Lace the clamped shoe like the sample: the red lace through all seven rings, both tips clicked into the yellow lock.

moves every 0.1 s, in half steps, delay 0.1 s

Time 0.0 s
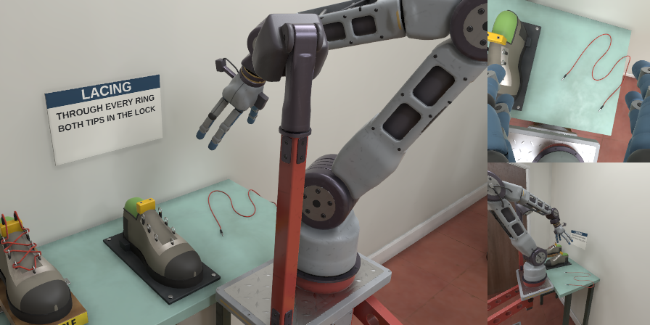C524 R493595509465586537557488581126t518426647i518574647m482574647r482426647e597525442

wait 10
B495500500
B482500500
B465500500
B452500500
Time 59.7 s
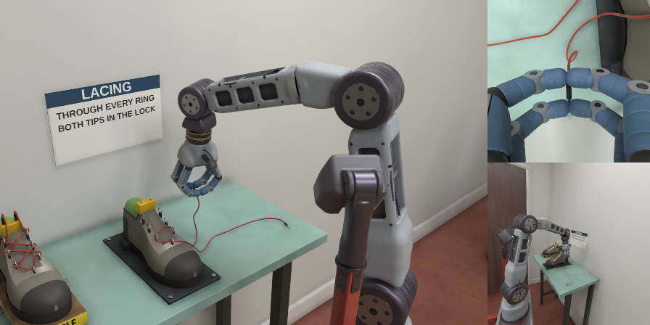C524 R474647512496600506417500445000t518493630i518506630m482507632r482493632e554562464

R483592523482480485500
R468566541491488493500
R456542549
R455530552
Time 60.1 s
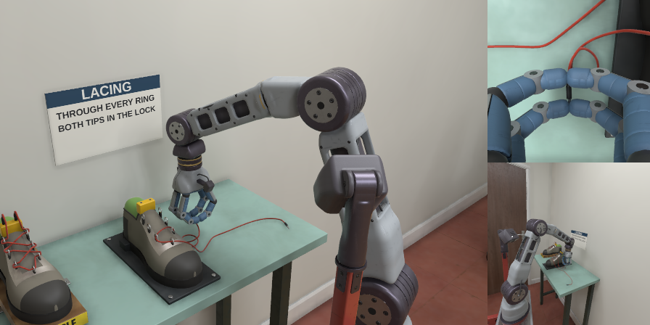C524 R470664517505600495424500435000t518493630i518506630m482507632r482493632e540569474

R455526552500500500500
R458526549
R467522539
R478516527
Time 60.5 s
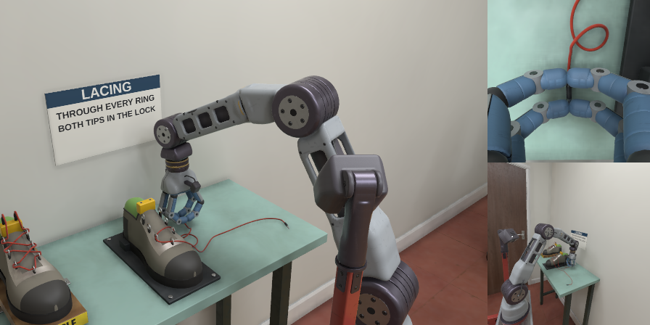C524 R461670527506600494424500435000t518493630i518506630m482507632r482493632e530575482

R488508515
hold
R500500500
hold
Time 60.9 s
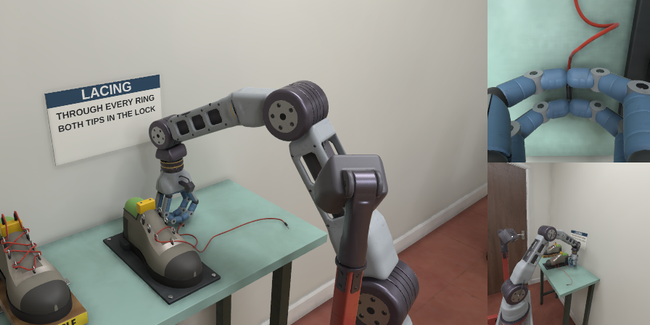C524 R459671530505600495424500435000t518493630i518506630m482507632r482493632e529576484

hold
Rt500498500i500502500m500498498r500501498
Rt500493501i500508501m500505499r500494499
Rt500490501i500512501m500510499r500490499
Rt500491500i500511500m500511499r500490500
Rt500496500i500506500m500507500
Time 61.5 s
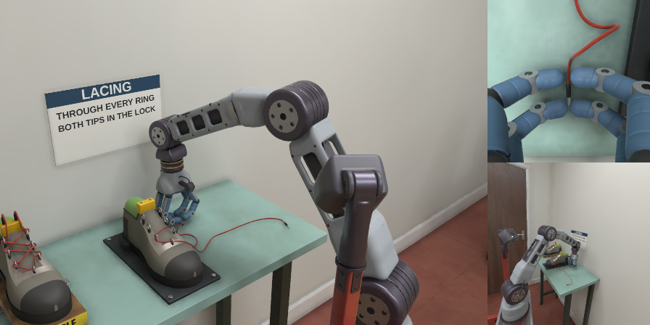C524 R459671530505600495424500435014t518484631i518514631m482513631r482487630e529576483

hold
hold
hold
hold
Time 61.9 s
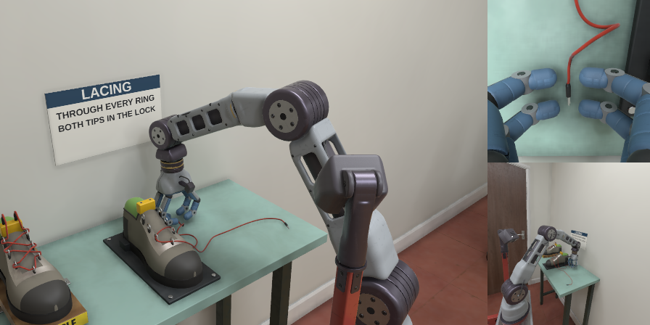C524 R459671530505600495424500435020t518482631i518518631m482518631r482482631e529576483

hold
R501492497
R502486495503500503500
R509490490506500506500
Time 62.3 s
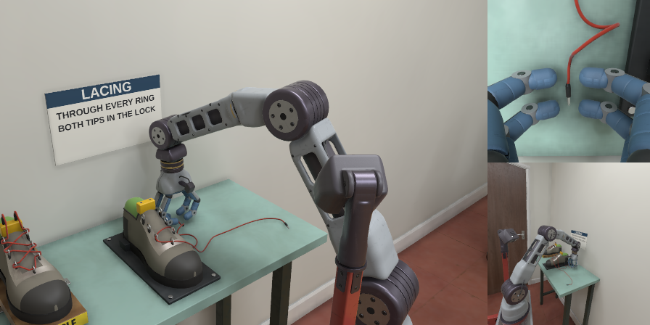C524 R459670530505600495424500435020t518482631i518518631m482518631r482482631e530576483

R512498485510500509500
R509502488507500508500
hold
hold
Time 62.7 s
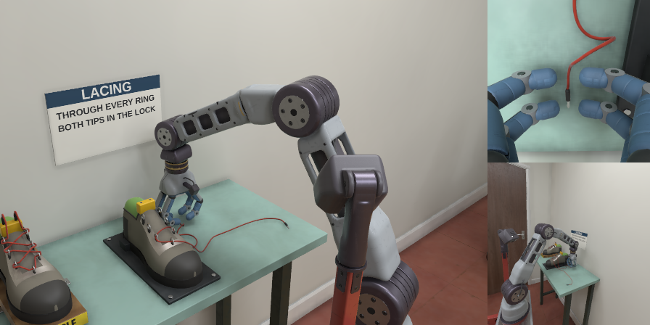C524 R460670528500600500424500435020t518482631i518518631m482518631r482482631e534572479

hold
R507512495497500497500
R511522490496498495500
R510524492496498495500
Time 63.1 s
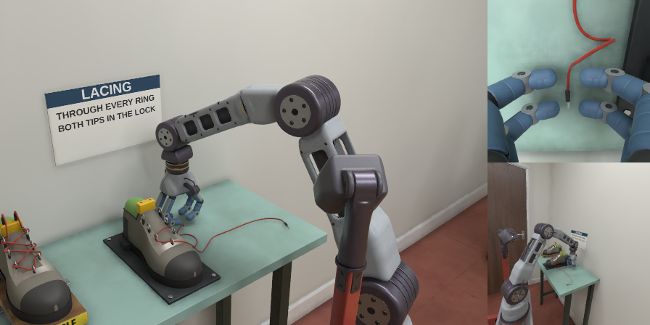C524 R461671527501600499424500435020t518482631i518518631m482518631r482482631e533573480

R503518497
hold
hold
hold
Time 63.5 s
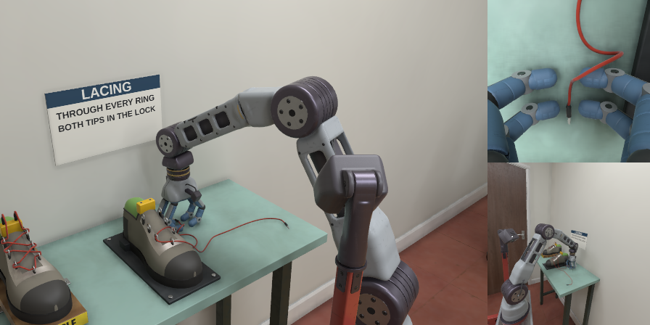C524 R462674526502600498425500434020t518482631i518518631m482517630r482482630e533573480

Rt500505500i500497500m500497500r500503500
Rt500506500i500495500m500496500r500505500
Rt500506500i500495500m500496501
Rt500504500i500495500m500496501r500504501
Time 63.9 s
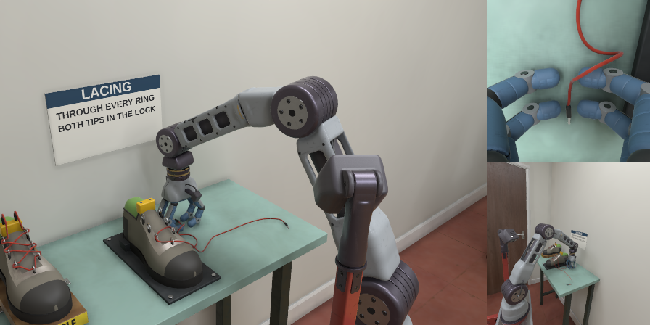C524 R462674526502600498425500434012t518487631i518515631m482515630r482486630e533573480

Rt500503500i500495500m500496501r500504501
Rt500503500i500495500m500495500r500505500
Rt500504500i500495500m500495500r500505500
Rt500504500i500495500m500495500r500505500
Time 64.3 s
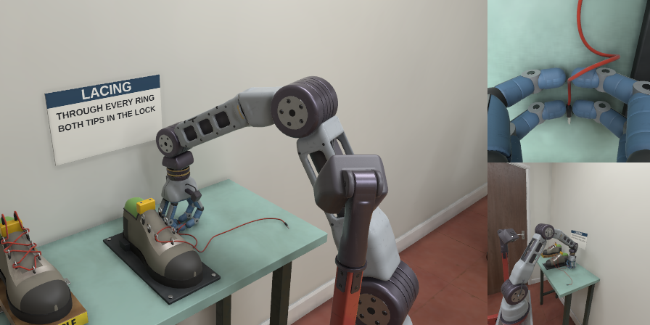C524 R462674526502600498425500434002t518491631i518509631m482510630r482490630e533573480

Rt500504500i500495500m500501500r500499500
Rt500505499i500494499m500501500r500499500
Rt500503497i500494497m500495498r500505498
Rt500504496i500493495m500493497r500507497
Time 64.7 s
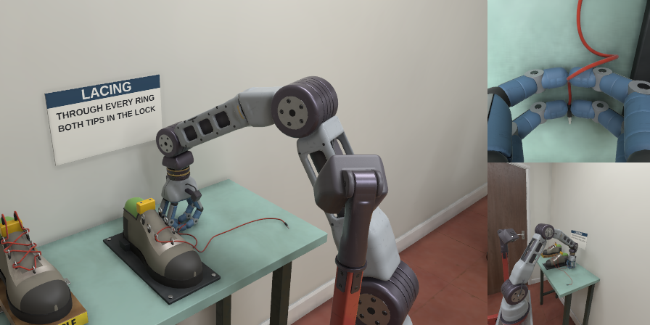C524 R462674526502600498425500434000t518493632i518508632m482510631r482490631e533573480

hold
hold
hold
hold
R500496500
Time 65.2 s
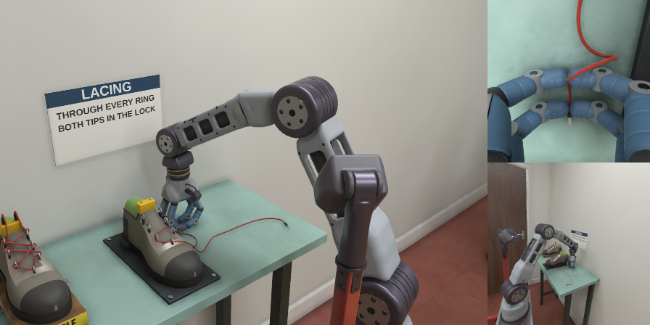C524 R462674526502600498425500434000t519492631i518507631m482508630r482492630e533573480

R500490500
R500482500
R500478500m500494497r500506497
R500476500t500505497i500492496m500493496r500507496
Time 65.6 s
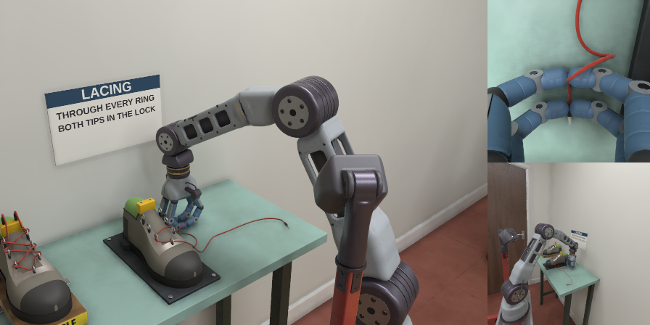C524 R462672526503600498425500434000t519492631i518507631m482508630r482492631e533573479

R500480500t500506497m500492496r500508496
R500488500t500506496i500490495m500491495r500509495
Rt500507496i500490494r500510494
Ri500489494m500490494
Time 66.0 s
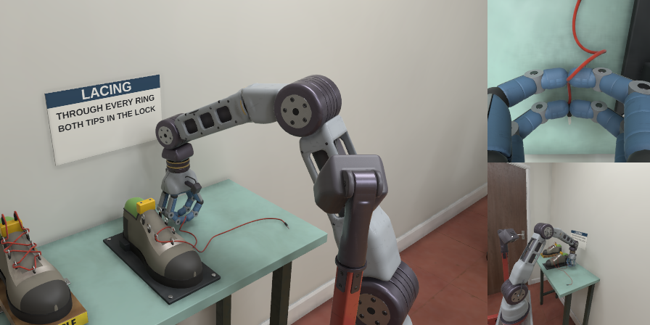C524 R462668526503600498425500434000t519493631i518507631m482508631r482492631e534572479

Rt500508495i500488493m500489493r500511493
Rm500488493r500512493
R501490497500498500500i500486492m500487492r500513492
R502470495502494499500t500509494i500486491
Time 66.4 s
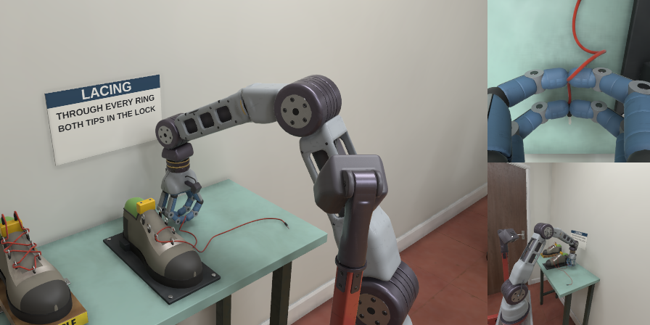C524 R462668526503600497425500434000t519493630i518507631m482508631r482492631e534572479

R507452489508482497500i500485491m500486491r500514491
R514448478515464495500t500510493i500484490m500485490r500515490
R520452467521448495500
R524456460525438493500t500511493i500483489m500484489r500516489
